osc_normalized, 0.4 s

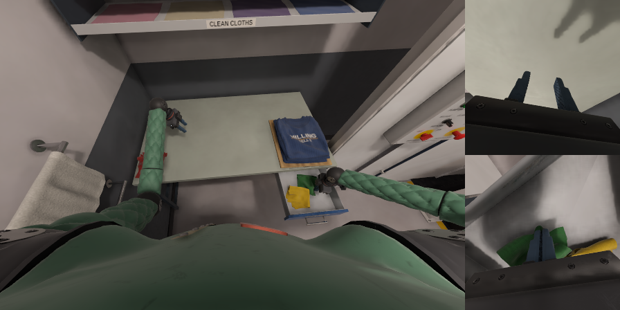R 462 -534 713, 1 4 -100, -98 22 0, 2. L 802 304 913, 11 -40 -91, 99 6 9, 45. Base. Head 0 58. Camera 130 -4 1665, 52 0 -85, 0 -100 0

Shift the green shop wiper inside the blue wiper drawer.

[-0.059, 0.010, 0.009, 0.000, 0.000, 0.000, 0.53, 0.000, 0.000, 0.000, 0.000, 0.000, 0.000, 0.18, 0.000, 0.000, 0.000, 0.000, 0.000]
